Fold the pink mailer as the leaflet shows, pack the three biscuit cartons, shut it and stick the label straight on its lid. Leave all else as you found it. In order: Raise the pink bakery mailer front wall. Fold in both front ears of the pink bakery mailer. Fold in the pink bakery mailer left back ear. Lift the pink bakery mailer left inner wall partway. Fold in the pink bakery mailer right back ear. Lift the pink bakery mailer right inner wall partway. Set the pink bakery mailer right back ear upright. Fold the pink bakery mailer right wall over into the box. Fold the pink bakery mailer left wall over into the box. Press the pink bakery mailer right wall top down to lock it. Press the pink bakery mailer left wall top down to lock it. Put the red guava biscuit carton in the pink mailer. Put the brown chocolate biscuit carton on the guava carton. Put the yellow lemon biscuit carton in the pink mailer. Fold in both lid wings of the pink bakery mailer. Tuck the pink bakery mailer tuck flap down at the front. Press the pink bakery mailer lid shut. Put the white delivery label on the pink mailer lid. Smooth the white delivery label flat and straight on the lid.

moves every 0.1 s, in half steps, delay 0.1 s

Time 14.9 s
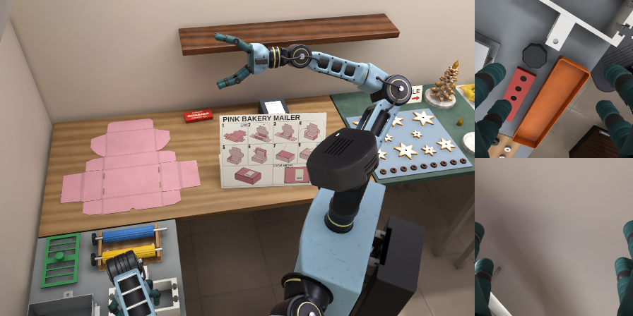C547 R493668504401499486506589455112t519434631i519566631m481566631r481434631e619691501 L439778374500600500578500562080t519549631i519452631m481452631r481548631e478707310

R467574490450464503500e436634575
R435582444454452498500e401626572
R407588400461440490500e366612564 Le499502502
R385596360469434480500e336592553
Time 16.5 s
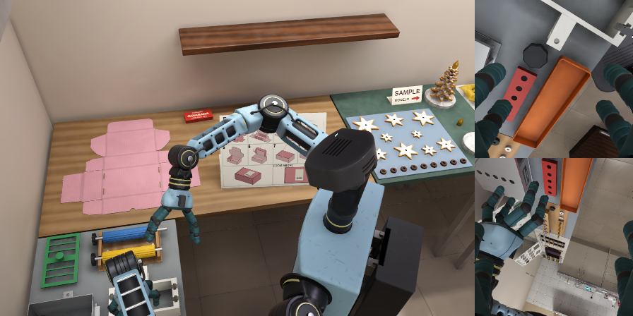C547 R462754409492579439592529525112t519434631i519566631m481566631r481434631e529703488 L438778373500600500578500562080t519549631i519452631m481452631r481548631e478706310

R504592529589488494500e464432378
R496566545581494500500e477444389
R492542552570496502500e485454401
R490524552558498504500
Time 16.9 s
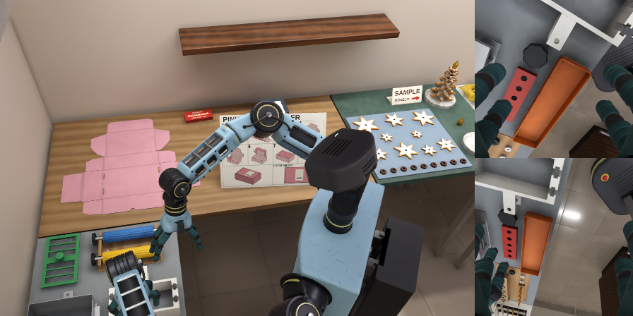C547 R462767415497598479591511540112t519434631i519566631m481566631r481434631e524694470 L439778373500600500578500562080t519549631i519452631m481452631r481548631e478706310

R491510542545500504500
R493504530532500505500
R498500518
R501500509508500501500
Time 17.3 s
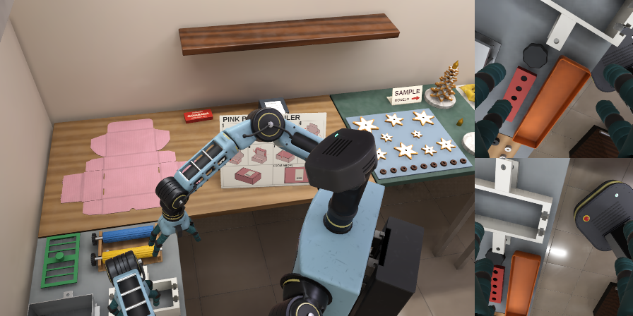C547 R460769421495600499591505542112t519434631i519566631m481566631r481434631e524691463 L439778373500600500578500562080t519549631i519452631m481452631r481548631e478706310

R502498505
hold
hold
hold
hold
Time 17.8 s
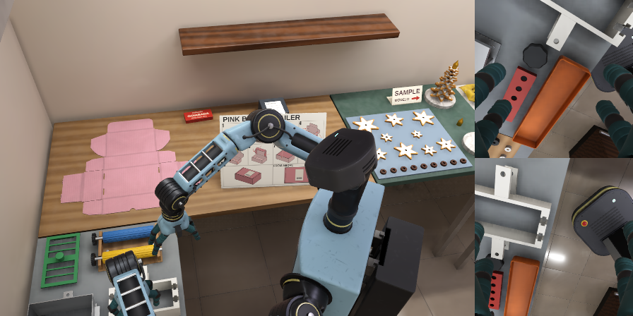C547 R460769422495600501591504542112t519434631i519566631m481566631r481434631e524690462 L439778373500600500578500562080t519549631i519452631m481452631r481548631e478706310

hold
R503500503
R504500506
hold
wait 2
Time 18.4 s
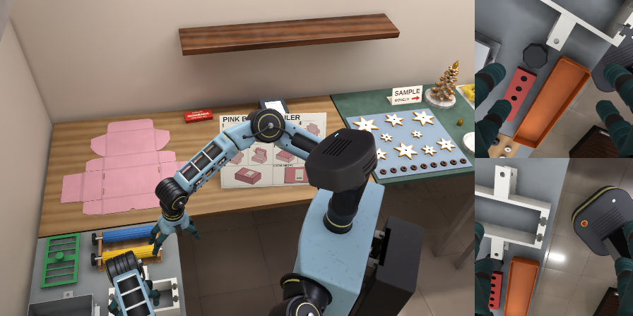C547 R460769422495600501591504542112t519434631i519566631m481566631r481434631e524690462 L438778373500600500578500562080t519549631i519452631m481452631r481548631e478706310

hold
B501500500
B504497498
B510493496
R502500505 B518489493
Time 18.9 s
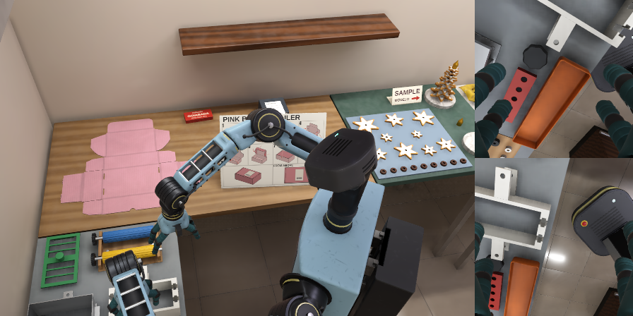C547 R459769423495600502591504542112t519434631i519566631m481566631r481434631e523690463 L438778374500600500578500562080t519549631i519452631m481452631r481548631e478706311

B525485491
B531480489
B536477486
B541474484
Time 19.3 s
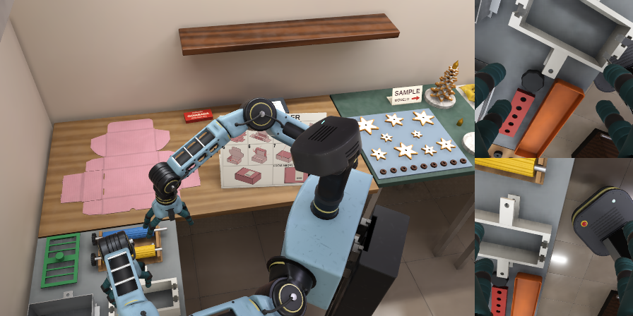C547 R453769438495600502592504539112t519434631i519566631m481566631r481434631e519691474 L430778390500600500580500560080t519549631i519452631m481452631r481548631e469706323

B545471483
B548469482
B551467480
B553466479
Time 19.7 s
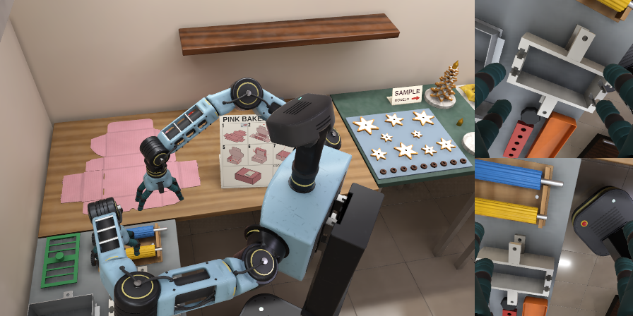C547 R442769468495600502594504533112t519434631i519566631m481566631r481434631e509690502 L416778421500600500584500555080t519549631i519452631m481452631r481548631e449706354

B554465479
B554465480
B553465480
B551467480
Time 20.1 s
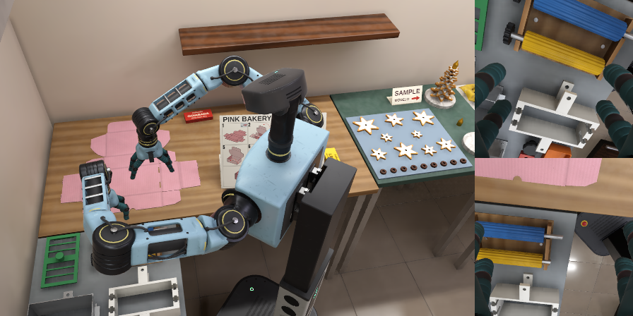C547 R432769495495600502596504528112t519434631i519566631m481566631r481434631e503690522 L404778450500600500586500550080t519549631i519452631m481452631r481548631e437706377

B549469481
B545471483
B541473485
B536477486
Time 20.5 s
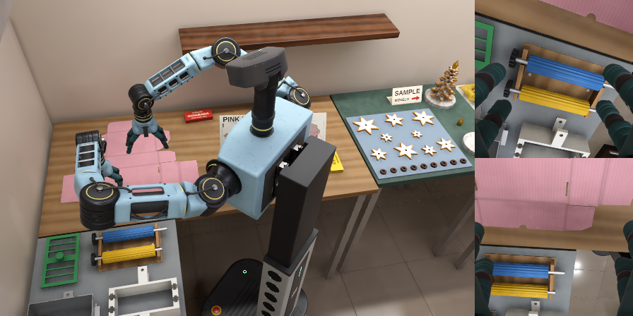C547 R425769523495600502597504523112t519434631i519566631m481566631r481434631e497690546 L395778479500600500589500546080t519549631i519452631m481452631r481548631e423706405

B531481488
B525484491
B518488493
B511493495
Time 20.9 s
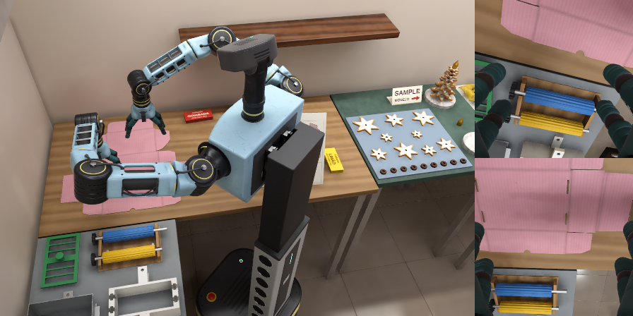C547 R421769541496600502598504520112t519434631i519566631m481566631r481434631e493690565 L389778498500600500590500543080t519549631i519452631m481452631r481548631e414706426

B505497498
hold
hold
hold
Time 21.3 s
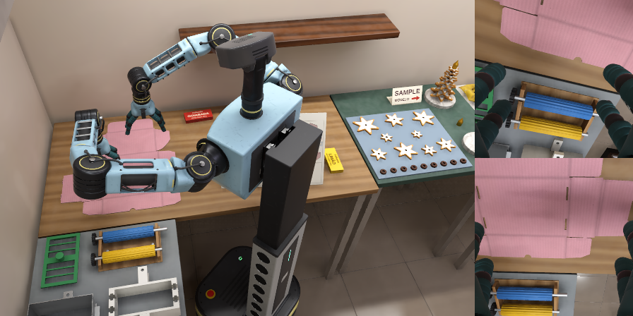C547 R421769542495600503598504519112t519434631i519566631m481566631r481434631e493690566 L389778499500600500591500542080t519549631i519452631m481452631r481548631e413706428

hold
hold
hold
hold
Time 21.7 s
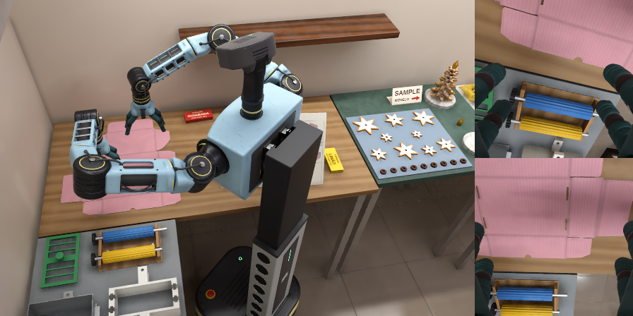C547 R421769543496600502598504519112t519434631i519566631m481566631r481434631e493690566 L389778500500600500591500542080t519549631i519452631m481452631r481548631e413706429

hold
R504504499 L504502499
R504516501e498522499 L504516501e499518504
R504536501e498540499 L504534501e499538504
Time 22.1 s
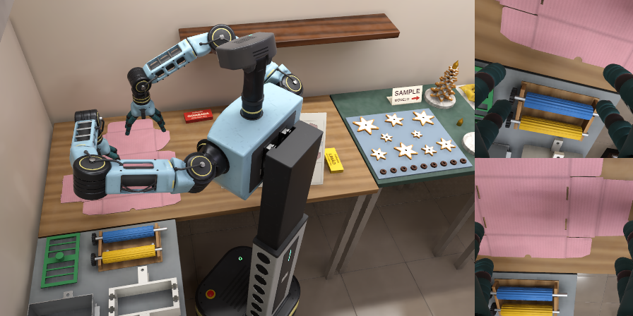C547 R421769542495600503598504519112t519434631i519566631m481566631r481434631e493690566 L389778500500600500591500542080t519549631i519452631m481452631r481548631e413706429

R504554501e496556499 L502554501e499554504
R502564501e496564501 L502564501e499560504
R502564501e496564501 L503564499e498560506
R504558501e497562501 L504558499e499558504
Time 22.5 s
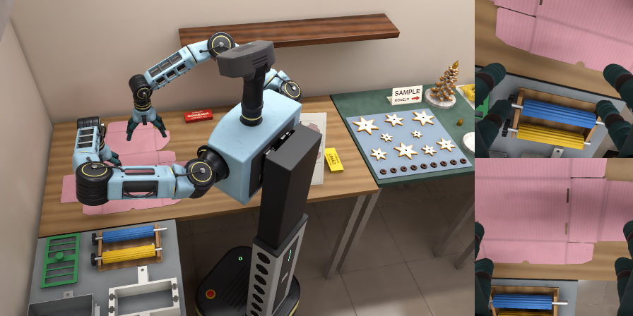C547 R421779543496600503598504519112t519434631i519566631m481566631r481434631e492700566 L389788500500600500591500542080t519549631i519452631m481452631r481548631e412716429

R504544499e501556498 L504544499e499554502
hold
R504510499
hold
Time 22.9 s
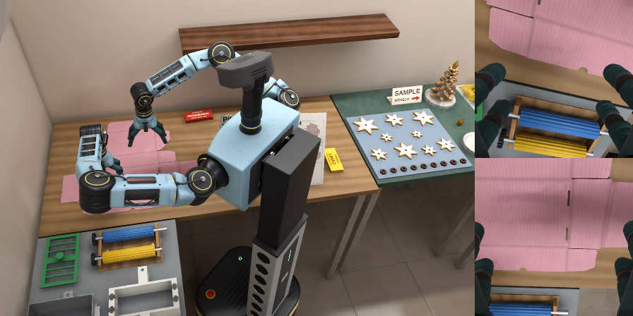C547 R421785542495600503598504519112t519434631i519566631m481566631r481434631e493706566 L389794500500600500591500542080t519549631i519452631m481452631r481548631e413722429

hold
R502508501t500501500i500499500m500499500r500501500 L501506503500494500500
R496546505499500497500t500512500i500488500m500488500r500512500 L495532509500468500500
R491590507497502497500e468568505 L486562516500436500500
R486626510496502494500t500511500i500489500m500489500r500511500e462604512 L480586520500412500500
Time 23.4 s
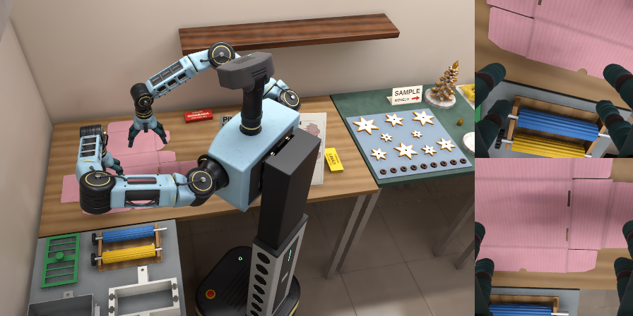C547 R421787543496600502598504519111t519437631i519564631m481564631r481436631e492707566 L389795500500600500589500546080t519549631i519452631m481452631r481548631e412723429

R483642511t500506499i500490499m500490499r500510499e462622510 L475598523499402502500e482542544
R486640510497502497500t500506501i500491501m500491501r500509501e468626505 L477600521499408502500
R489630507499502497500t500504500i500497500m500497500r500503500e478618496 L483600517501420503500
R495614502t500507501i500491501m500491501r500509501e484606492 L491596512501444503500
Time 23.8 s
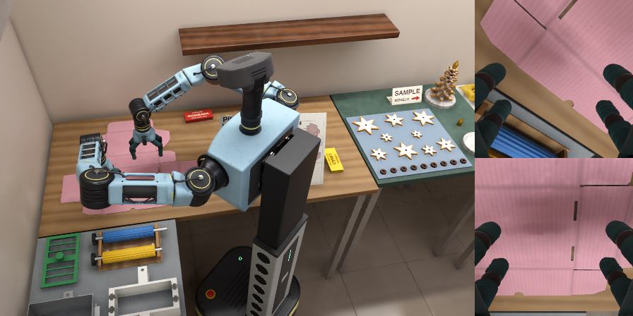C547 R418810545500600500598500518083t519450631i519549632m481549632r481451632e485729568 L384812504501600499552500586080t519549631i519452631m481452631r481548631e409730438

R500596500t500514499i500479499m500479499r500521499e491588490 L498588506501468503500e497528526
R504564501t500502500i500496500m500496500r500504500 L501564503e496532524
R504534499499500502500t500496499i500506499m500506499r500494499
hold
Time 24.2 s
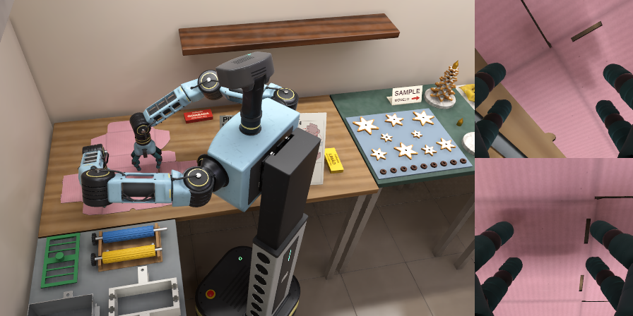C547 R417825545501600500598499518063t519458632i519537632m481537632r481463632e484740567 L383825505500600499534500594080t519549631i519452631m481452631r481548631e409735442

hold
hold
R504500501
hold
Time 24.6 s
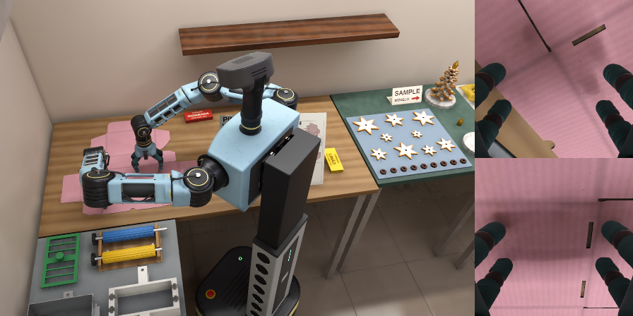C547 R417826545500600500598500518080t519452631i519548631m481548631r481452631e484740567 L383826505500600500534500594080t519549631i519452631m481452631r481548631e409735442

hold
R503500503
hold
hold
L504498501
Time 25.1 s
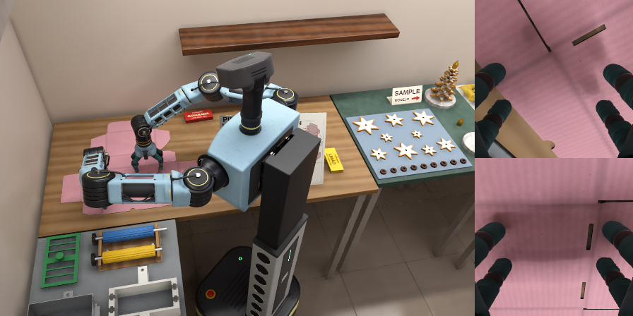C547 R417826545500600500598500518080t519452631i519548631m481548631r481452631e484740567 L383826505500600500534500594080t519549631i519452631m481452631r481548631e409735442

hold
hold
R504512499 L506514500500498500500
R504526499 L506528500
R504530499 L506534500
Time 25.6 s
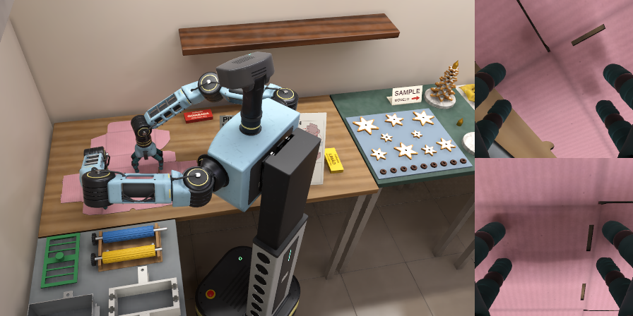C547 R417827545500600500598500518080t519452631i519548631m481548631r481452631e484741566 L383827505500600500534500594080t519549631i519452631m481452631r481548631e408736442

R504528499 L504528501
R506518502502498501500e503522499 L508518501500498500500
R506510507502494501500e503520503 L515510501500494500500
R508506514500486500500 L526508499500486500500
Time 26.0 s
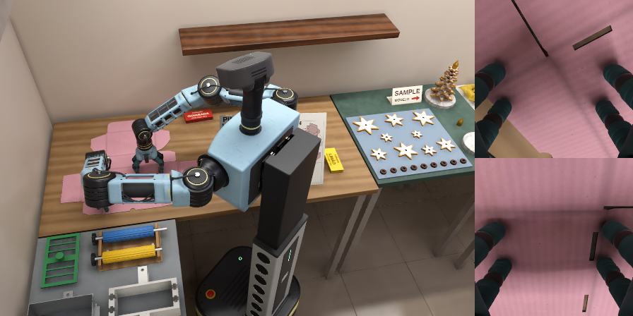C547 R417831545500600500598500518080t519452631i519548631m481548631r481451631e484744566 L384831506500600500532500595081t519549631i519452631m481452631r481548631e408737443

R507506522500480500500 L537508499500480500500r500501500
R508506531500472500500 L549508499498474499500i500500501m500500501
R508506537500466500500m500501500r500502500 L560508499498468499500
R508506541500462500500 L570508502498462499500m500501501e500508487
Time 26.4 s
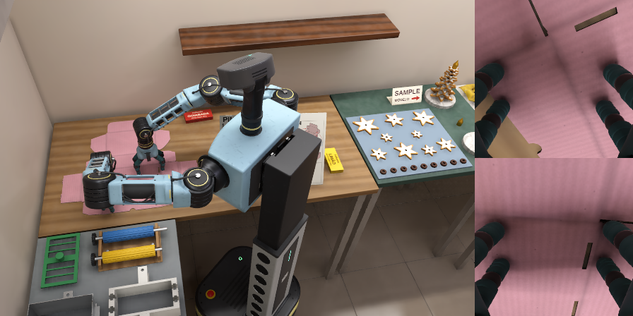C547 R418831548500600500595500531081t518451631i519549631m481548631r481450631e485745569 L390831505500600500520500598082t519549631i519450631m481450631r481548631e408737442

R510506544502458501500r500503500 L578508503500458500500i500502501m500502501e500510487
R508506543502456501500t500501501r500503501 L583508507500456500500
R507506545502454501500 L588508509498454499500m500502500
R506506543500454500500i500499500r500504501 L589508513499454497500i500504501
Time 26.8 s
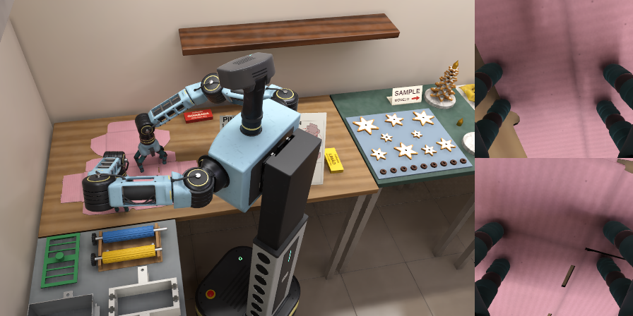C547 R419831554500600500587500550082t518450631i519549631m481548631r481450631e487745571 L400831506499600500500500600083t519549631i519449631m481451631r481549631e409737440

R506506543500454500500t500503501 L588508515499454497500r500500501
R505506538501456498500t500502501i500498501m500499501r500504501 L583506518499458497500
R505506534501458498500t500505501i500493501m500493501r500508501 L579506518499460497500i500503500m500500499r500499501
R505506527501464498500t500509500i500487500m500487500r500513500 L570506519498464499500i500501499m500501500r500498501
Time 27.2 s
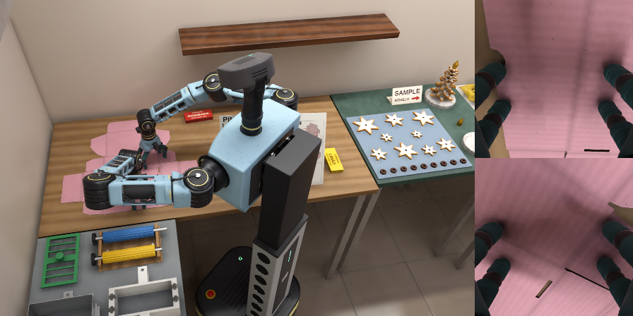C547 R419831560500600500570500572081t518450632i519547631m481547631r481451631e488746574 L414831509500600500473500596080t519549631i519452632m481451631r481550631e408737443

R504506523500470500500t500512500i500483500m500483500r500517500 L561508518498470499500i500500499m500501500r500497501
R504508518502476501500i500488500m500488500 L548508515500478500500
R502508511502484501500t500504500i500496500m500497500r500506500 L536508513500484500500m500501501r500496501
R502508507500490500500t500499500i500503500m500504500r500499500 Li500503500
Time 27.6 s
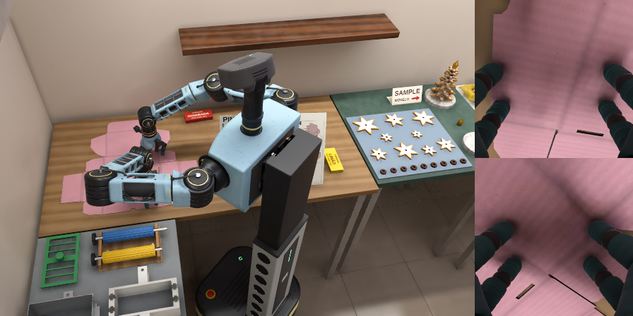C547 R419830563500600500559500581059t518460631i519535631m481534631r481462631e489746575 L422831511500600500459500591082t519549631i519451631m481451630r481550631e408738446

Rt500496500i500507500m500507500r500497500 Lm500502501
R502508505t500495500i500508500m500509500r500495500 L508508501498498499500r500496500
Ri500509500m500509500r500494500 Li500502501m500503501
Rt500496500r500494500 Lr500495500
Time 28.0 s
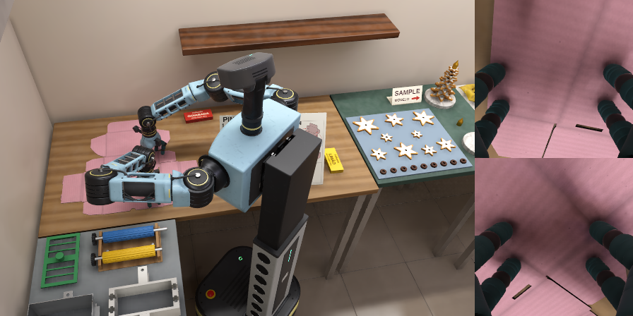C547 R419830563500600500557500582066t518457631i519539631m481540631r481460631e489746575 L423831512500600500457500590080t519549631i519452631m481450631r481550631e408738447

Rt500496500i500507500m500506500 Li500501501m500503501r500495501
R503498499m500505500r500495500 L503496499500500500500t500491494i500512489m500511492r500489492
R503480497503504499500 L501476498502502501500t500486487i500514486m500513488r500486487
R502470488500514500500i500503500 L487462489508508501500t500482483i500517482m500516485r500483484
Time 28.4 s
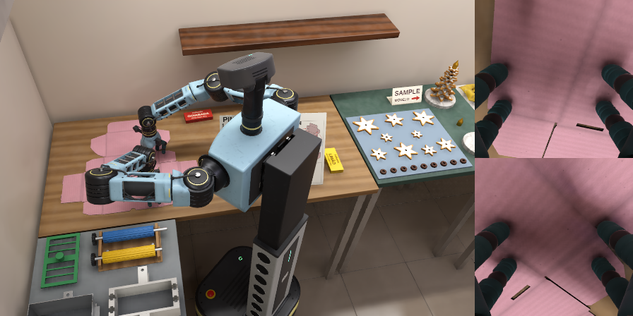C547 R419830563500600500557500582074t518455631i519545631m481544631r481456631e489746575 L423831512500600500457500590070t519544628i519458628m481456629r481544629e408738447

R501466475502532501500t500498500i500503500m500503500r500497500 L470458472518516504500t500486485i500512486m500514485r500486485
R501476458500548500500 L453470455528526506500t500490490i500509490m500511489r500489489
R500486447500558500500r500498500 L438484443535534509500t500493494i500507494m500509491r500491492
R497494444500566500500 L426496439539538510500t500497497i500503497m500503496r500497497
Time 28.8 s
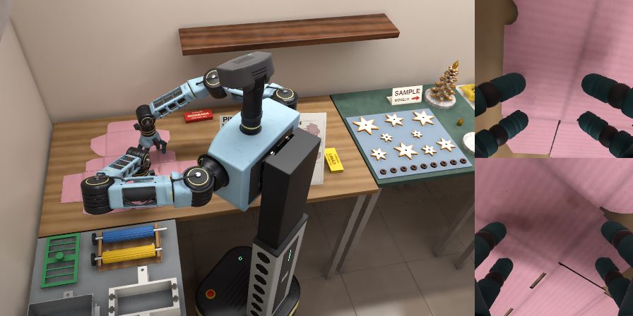C547 R419826559500600500571500571079t518452631i519547631m481547631r481453631e489743575 L418825508498599510466490594037t519526611i519473611m481472613r481527612e409736437

R495496443500568500500 L423508438541538511500t500498499i500503499m500502498r500497498
R497498444500570500500 L423520438542538509500t500498499i500503499m500503499r500497499
R497498444499570502500 L426530439542538509500t500494496i500510495m500510495r500490495
R498498452499558502500 L438530449533530510500t500498499i500503498m500503498r500497498
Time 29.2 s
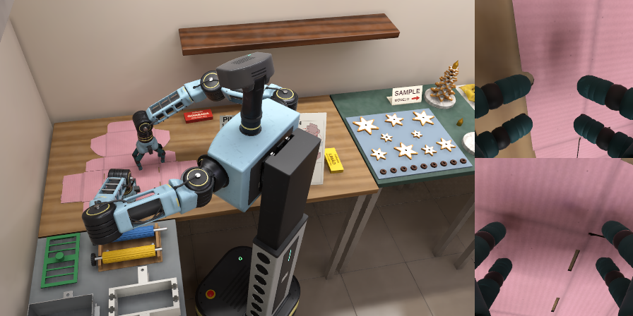C547 R418826550500600500592499539079t518452631i519548631m481548631r481452631e486742571 L405826498499595532487468594030t519523609i519477609m481476609r481523609e416739415

R500498470 L459520466523518508500t500501501i500499500m500499500r500501500
R503498486500518500500 L481510482511508506500r500504502
hold
Li500498501m500499501
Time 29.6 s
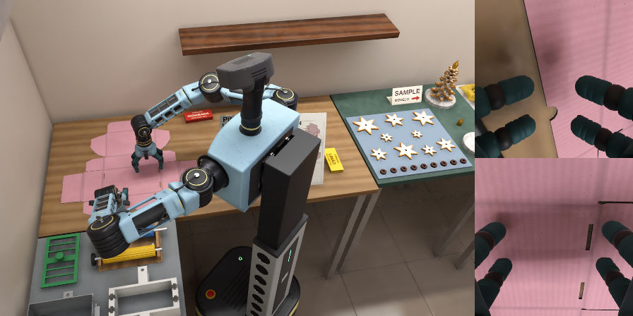C547 R417825545500600501598500520079t518452631i519548631m481548631r481452631e485742568 L399830493500590544498456590028t519523609i519478608m481477608r481522608e421741407

L502498501
hold
hold
hold
R503498499
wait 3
R504516499 L498518510501502498500
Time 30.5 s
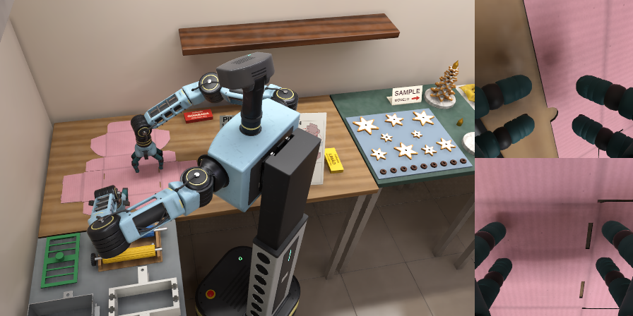C547 R417825545500600500598500519079t518452631i519548631m481548631r481452631e485742568 L399830493499590544499456590030t519523609i519477609m481477609r481523609e421741407

R504534501500502500500 L496532518499504497500
R504542501 L496532524499506497500
R504538501 L497520525499506497500
R504526501 L499508521
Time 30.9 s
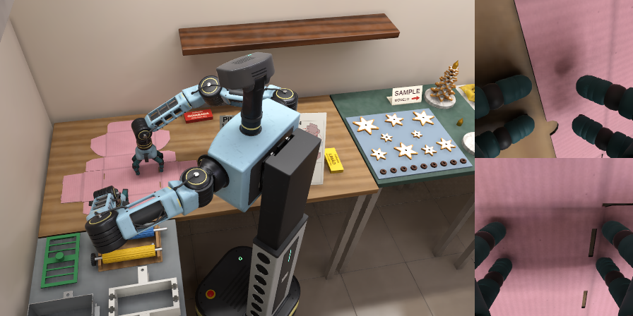C547 R417830545500600500598500518079t518453631i519548631m481548631r481453631e485745566 L398834496502590543500457590029t519523609i519477608m481477609r481523609e418742412

L500502513503502499500
R504518501t500499500m500501500 L500500511511500500500
Ri500501500 L499498508521500501500
L501492504527502514500i500501502
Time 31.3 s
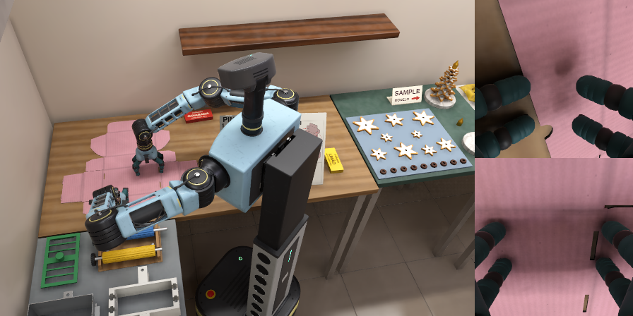C547 R417831545500600501598500518079t518452631i519548631m481547631r481452631e484746566 L398834497502588547500453588030t519523609i519476608m481477609r481523609e418742412

Rt501499500i500501500 L502488505526504529500
Rm500502501 L505488504518504543500
L504490506509498550500
Rr500499501 L501490509506478543500i500504500
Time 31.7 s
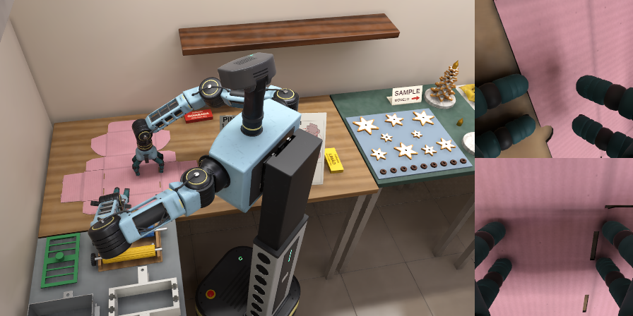C547 R417831545500600500598500518080t519452631i519548631m481547631r481452631e485746566 L397832497490583555510445583032t519523609i519474610m481478608r481523609e421743408

Ri500501500 L493490512506454530500
R504518501500500500500i500501500 L488490510510444514500i500501499m500498502
L486490508512444507500
Rm500503500r500499500 L488492504513450500500m500498502e504526501
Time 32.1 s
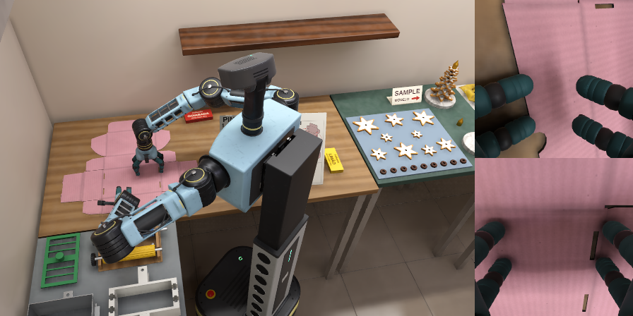C547 R417831545500600500598500518080t519452631i519548631m481547631r481452631e485746566 L396831498466578552500445583029t519523609i519478610m481477608r481523609e422746406

R504518499 L490490505508464495500e511530493
Rt500499499 L493484508507486488500m500501501
L496472516504504482500m500502500
Rt499499500m500503501 L496456524507508481500m500504499
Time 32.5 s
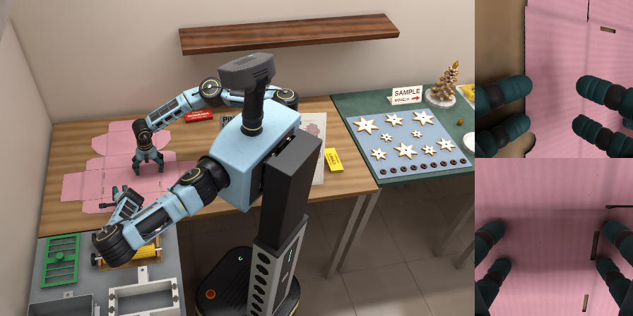C547 R417831545500600500598500517081t519451631i519549631m481548631r481451631e485746566 L395830498461578549484442580029t519523609i519477609m481473611r481523609e424750405

Rm500503501 L497446533505510485500m500505498
Rt499501501m500503501 L496442545503512491500m500507497
Rr500501501 L496444558503516492500m500508495
Ri500499500 L495450571502520490500m500509494
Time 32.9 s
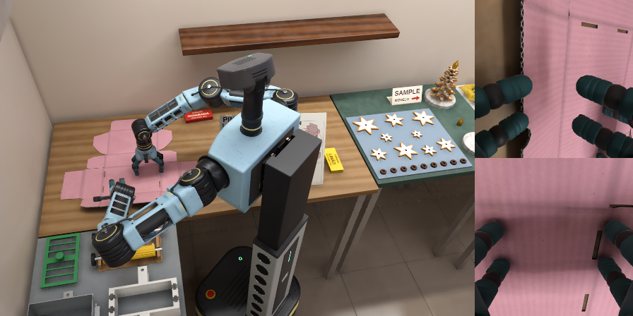C547 R417831545500600500598500518083t518451631i519550631m481550631r481450631e485746566 L394822502470580552485442580029t519523609i519477609m481472612r481523609e424748404

R507514498r500502501 L494462581504522484500m500509494
R505510498m500500501 L490480586505518481500m500508496
R505508498t500502500m500499501r500503501 L484498586498510476500
L476516578479504477500m500503501
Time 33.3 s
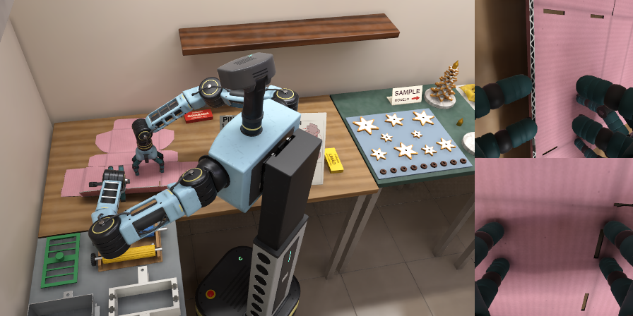C547 R417831545500600500598500518082t518451631i519549631m481551631r481450631e485746566 L393817515485582556488443581029t519523609i519477609m481481604r481523609e418749414

Rm500498500r500504500 L473528569464500481500m500500503e454510620
L479532558461500486500m500500503
Rm500497500r500505500 L488532551463498491500m500499504
L493530542468498495500m500498504
